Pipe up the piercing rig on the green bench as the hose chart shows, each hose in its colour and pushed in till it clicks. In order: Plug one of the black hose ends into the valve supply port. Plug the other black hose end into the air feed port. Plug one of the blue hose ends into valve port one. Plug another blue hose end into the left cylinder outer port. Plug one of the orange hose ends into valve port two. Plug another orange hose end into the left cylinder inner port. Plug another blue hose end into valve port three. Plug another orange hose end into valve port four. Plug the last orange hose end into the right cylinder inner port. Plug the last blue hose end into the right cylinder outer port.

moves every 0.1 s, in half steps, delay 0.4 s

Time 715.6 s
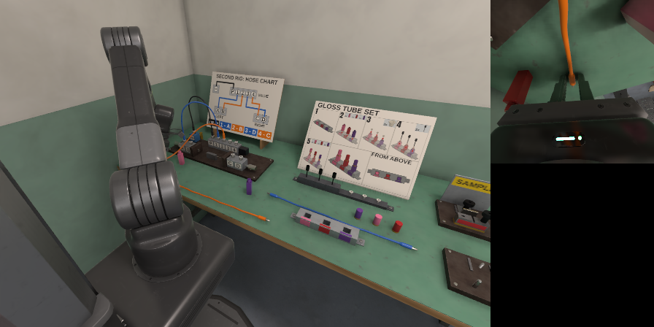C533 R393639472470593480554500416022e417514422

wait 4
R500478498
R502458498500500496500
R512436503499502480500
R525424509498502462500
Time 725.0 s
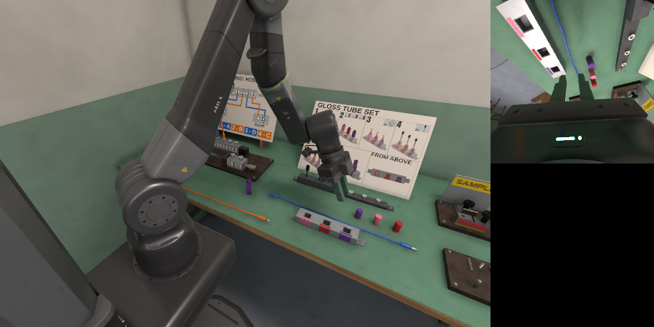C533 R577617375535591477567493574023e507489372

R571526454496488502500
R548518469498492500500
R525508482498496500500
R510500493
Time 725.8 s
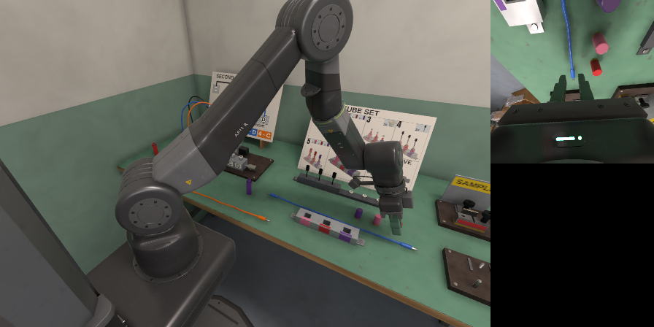C533 R605628357533592478554500584023e527503364

hold
R496498502
hold
R496498500
hold
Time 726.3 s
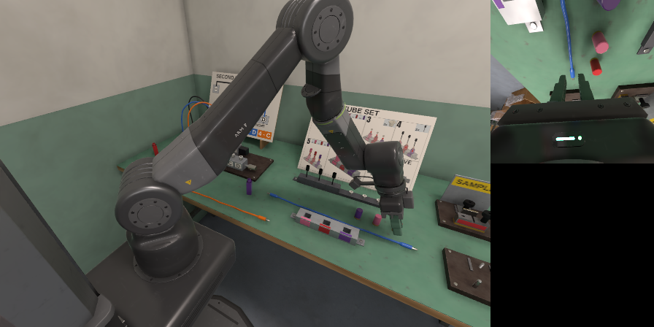C533 R605628357534592478554500584023e528503364

hold
R506504494
R515514487
R525524480500498498500
R531530478
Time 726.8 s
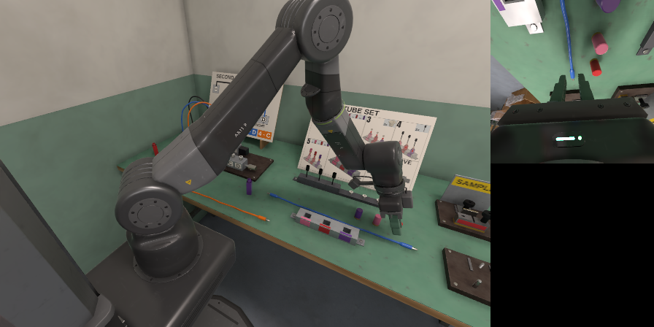C533 R605628357534592478554500584023e528503364

R523536481
R513536489500500498500
R504526496
R500514498
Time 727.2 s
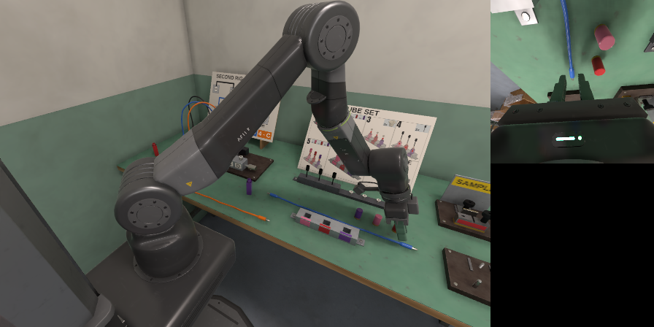C533 R610633354534591478554500584023e532509363

hold
hold
hold
R498498498500500500478
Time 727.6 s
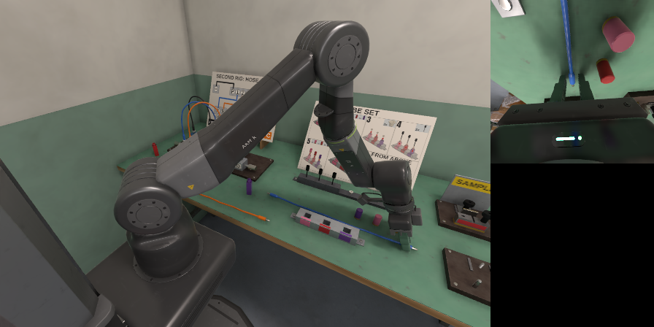C533 R612639352535591478554500584023e536514362

hold
hold
hold
hold
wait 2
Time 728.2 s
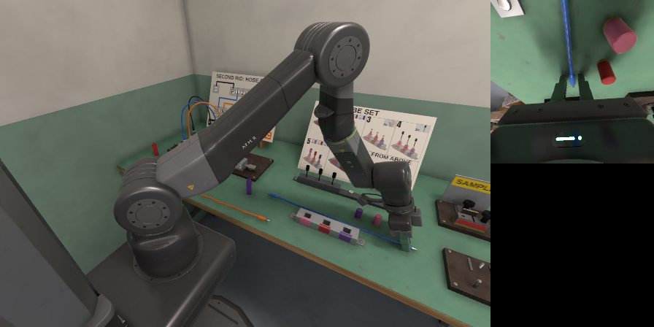C533 R612639352535591478554500584011e536514362

hold
R496480500
R494458502
R488426505506502506500
R480402507513502513500
R475380510521502521500
R467370514528502526500
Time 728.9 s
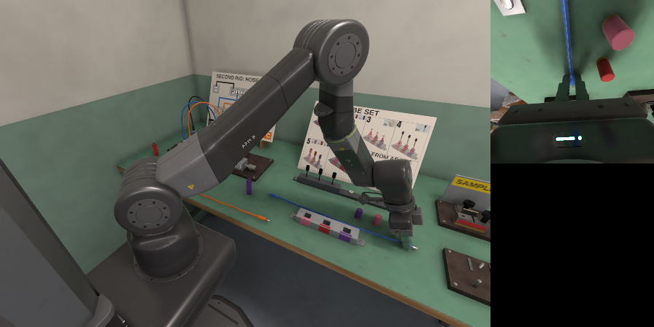C533 R612635352535591478554500584011e534511362

R459366521536498534500
R453366525543494539500
R450374527545492543500
R447388525543490541500
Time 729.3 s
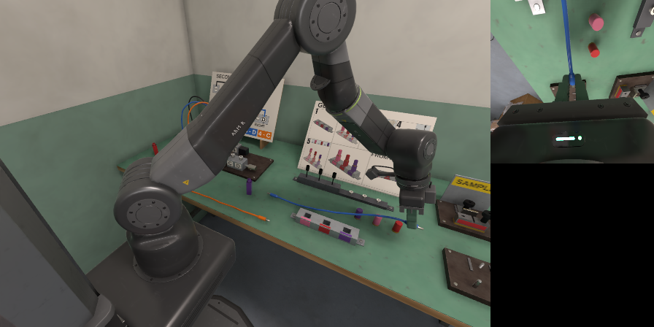C533 R608615354525596488555496583011e526500359

R459416519534490532500
R473444512523492523500
R484472507511496513500
hold
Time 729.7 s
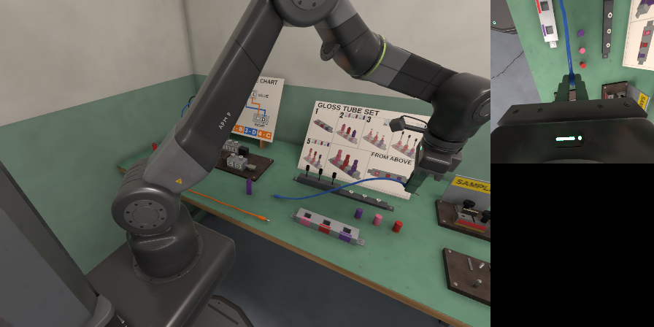C533 R597585360493598521554486583011e516489349

R496498500
hold
hold
R482492505502500502500
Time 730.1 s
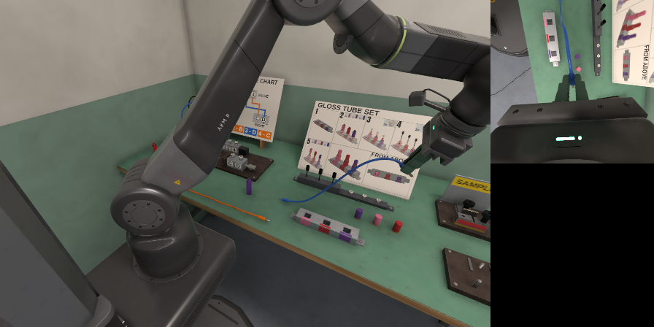C533 R594578361482594530553483583011e517489347

R465482512504498504500
R439468520508498505500
R418456529511496509500
R396444536513494513500
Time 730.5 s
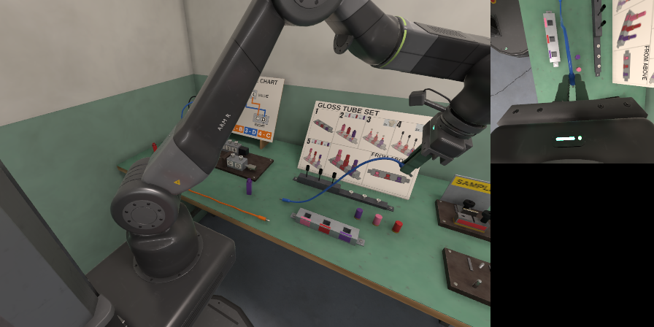C533 R593577362481593531553483583011e516489347

R382438541515494515500
R374434544517494517500
R375434546517492517500
R377436546517492517500
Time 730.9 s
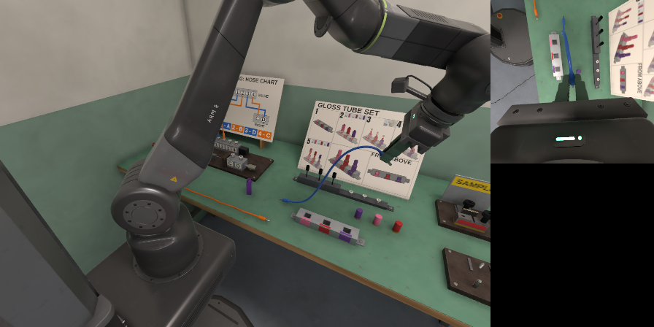C533 R579570366476590536552481583011e508483347

R375440548517494517500
R373446550517494515500
R371456556517492515500
R372472564515494515500
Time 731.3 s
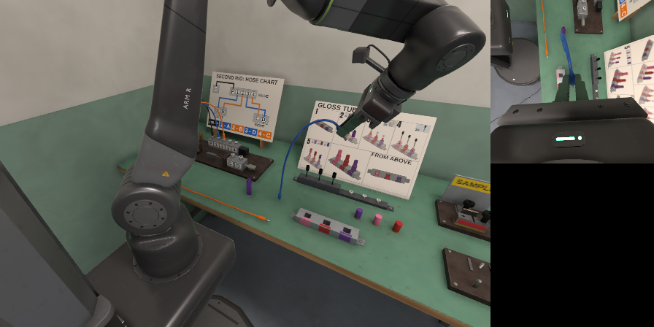C533 R549555377462581545550477583011e485471345

R376486568513494513500
R378502572513494513500
R380514575513496511500
R385524579511496509500
